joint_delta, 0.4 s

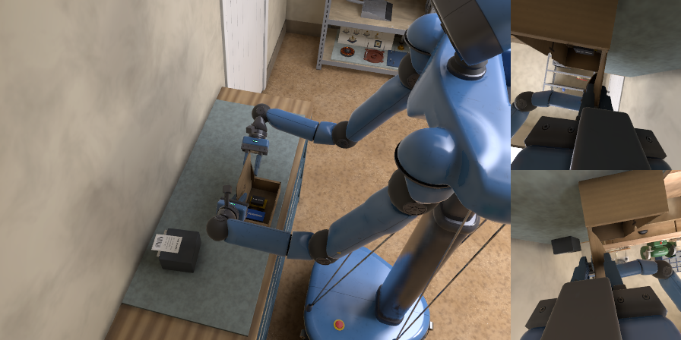R joints 8 19 74 63 -101 89, 541 -82 137, -4 89 -46, -100 -5 0, 30. L joints 2 19 74 62 -96 91, 541 34 135, -5 -88 -47, 100 -6 0, 10. Torso joints 703. Base. Camera 280 836 1336, 16 -60 -78, -97 -26 0

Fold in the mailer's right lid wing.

R551515540489431469491 L501496506499501496490 B500500500
